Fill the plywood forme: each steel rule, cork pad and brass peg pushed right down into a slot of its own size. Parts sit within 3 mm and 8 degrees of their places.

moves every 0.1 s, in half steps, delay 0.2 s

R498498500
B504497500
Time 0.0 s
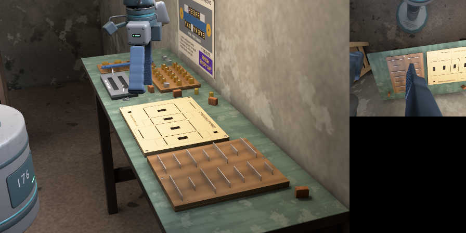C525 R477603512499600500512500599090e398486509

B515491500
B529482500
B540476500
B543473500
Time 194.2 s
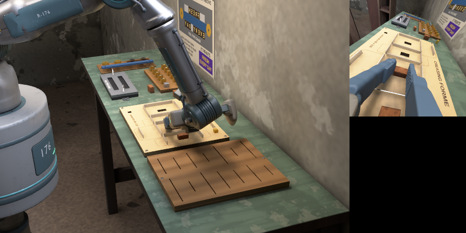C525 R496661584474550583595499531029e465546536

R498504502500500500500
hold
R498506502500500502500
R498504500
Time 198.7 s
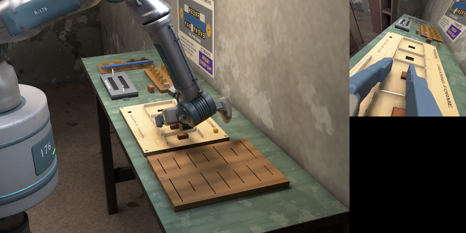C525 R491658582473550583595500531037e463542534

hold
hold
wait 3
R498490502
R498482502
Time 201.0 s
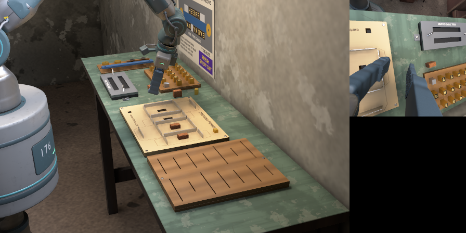C525 R474654647474595517501482598043e437524596

R475500597486454465500
R478500585490458469500
R485504556494470478500
R492508529496484489500
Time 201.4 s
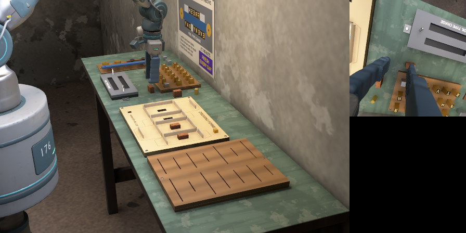C525 R470655666493600503467495594043e428527608

R496510509499496496500
R498512502
hold
R498500498
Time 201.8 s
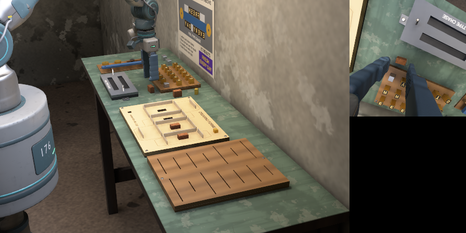C525 R469657672500600499457501590043e424531615

hold
hold
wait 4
R497514495
R496532491500502500500
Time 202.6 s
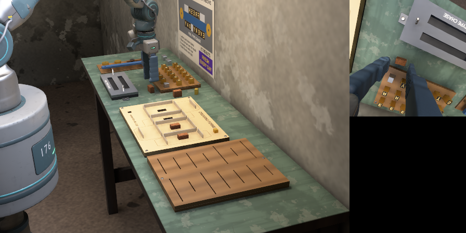C525 R469658672500600500457500591043e424531615

R496538491500504500500
R499530494
R499518494
R499510494
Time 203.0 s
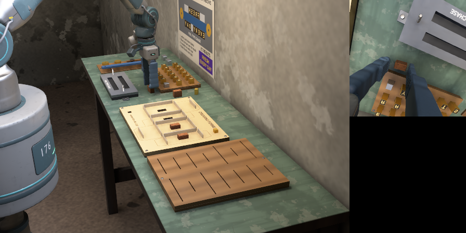C525 R469665671500600500459500591043e426535616

R499502494
hold
hold
R498498500500500498460
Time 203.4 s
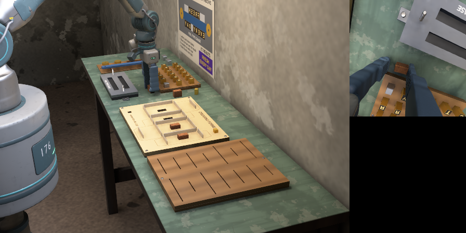C525 R469667670500600500459500591043e426535616

R498498500500500500460
R498498498500500500460
R498496498500500500469
hold
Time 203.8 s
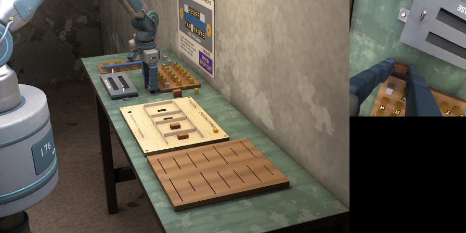C525 R469667670500600500459500591029e426535617

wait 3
R498484498
R498472498
R498460498
R497458493500498500500
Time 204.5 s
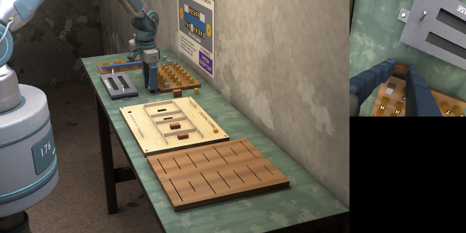C525 R469665670500600500459500591029e426534616

R502464478500488500500
R506476458500478500500
R514482429500462500500
R520484406498448500500
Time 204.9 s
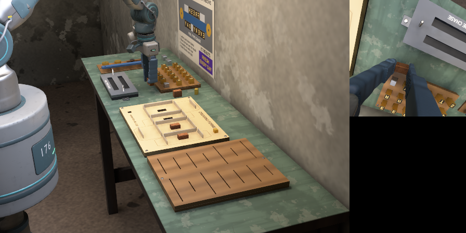C525 R469658668500600500456500590029e425529613

R523484390498440502500
R522486386498438502500
R522490384500436500500
R524492384500434500500
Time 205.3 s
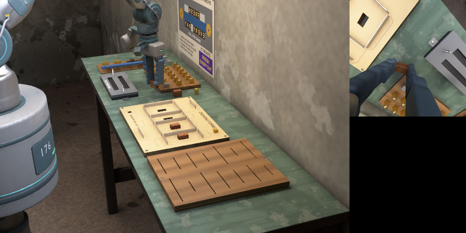C525 R474655648500600500424500565029e428519601

R525494383498434500500
R524498384496436499500
R522500384498436500500
R524502386498436500500
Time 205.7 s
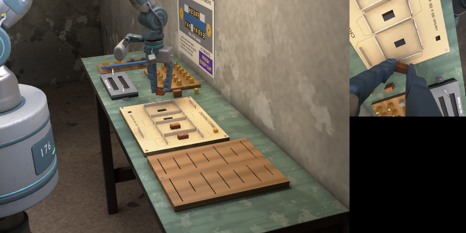C525 R479654624499600501403499523029e432513588

R522504396498442500500
R517508414498452500500
R511512445498470500500
R503514472498484500500
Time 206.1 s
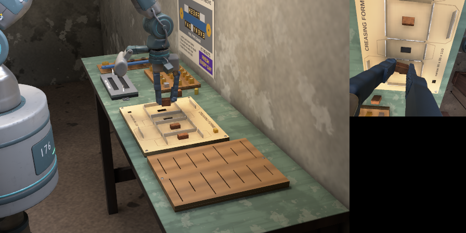C525 R483655604499600501401499484029e435512579

R500518490
R499518496
R498510498
hold
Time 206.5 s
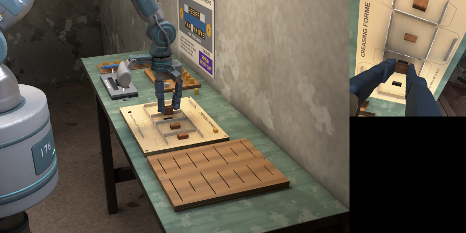C525 R484659596499600500405499469029e438513576

hold
hold
R498498500
R498502500
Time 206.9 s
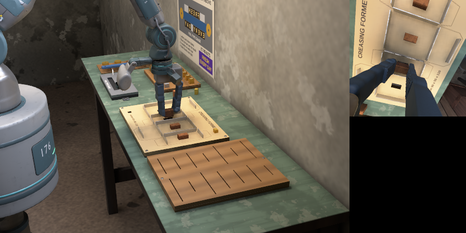C525 R484660596499600499405499470029e439514576

R498508500500498500500
R496510497
R496508499
R496508501
R498508502
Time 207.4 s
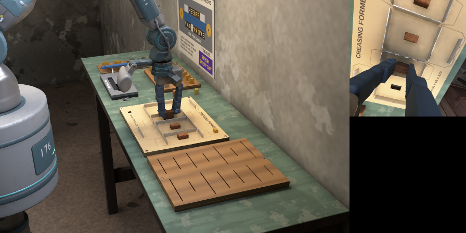C525 R484662596499600499405498469029e440515577

R498508498
R498508498
R498504498
R498500498
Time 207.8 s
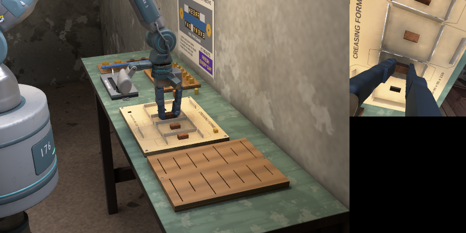C525 R484664596499600499405499469029e442517578

hold
hold
R498498498500500500510
R498498498500500500508
hold
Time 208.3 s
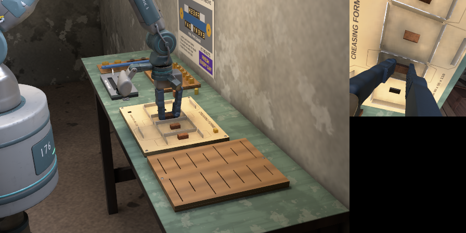C525 R484665596499600499405499469029e442517578

hold
hold
R496498499
R494498497
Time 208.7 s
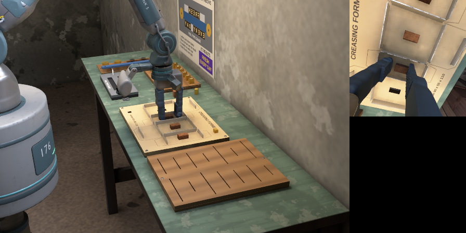C525 R484665596499600499405498469037e442517578

hold
hold
hold
R496496499
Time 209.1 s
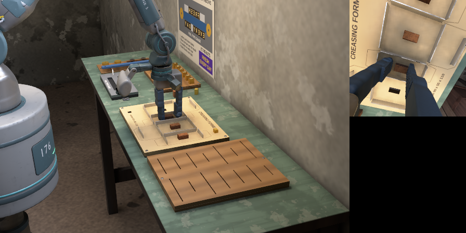C525 R484665596499600499405499469037e442517577

R496486499
R498476500
R500470502
R500468508500500500506
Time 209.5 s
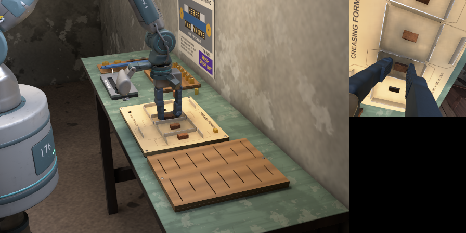C525 R483663596499600499405499469037e440515577

R502470531
R504476556500502500500
R506480585
R509482603500502498500
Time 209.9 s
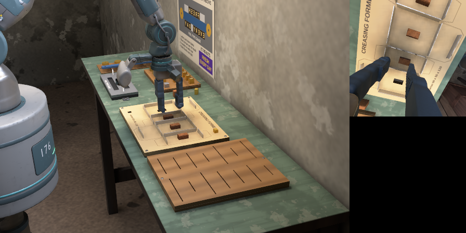C525 R484658600499600499405498469043e438513578

R511484614
R511484614502502498500
R511488614
R511492612502502498500
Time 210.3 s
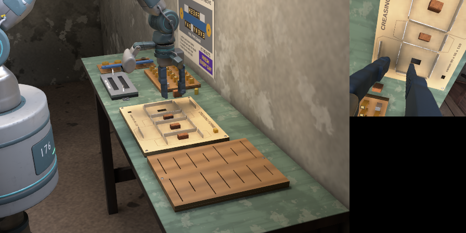C525 R487654625499600499404499471043e435518590

R510498606
R507502591502502498500
R504506562
R502508533
